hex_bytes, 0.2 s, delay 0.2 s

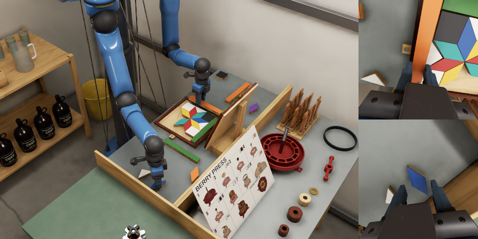R -91 1295 972, 0 100 0, 24 0 -97, 53. L 118 1285 1490, 0 100 0, -63 0 -78, 26. Base. Camera 1349, 0 69 72, 100 0 0

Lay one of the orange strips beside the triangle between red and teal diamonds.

7FC8058468008008006EE7F581D86B800800800FFF800800800
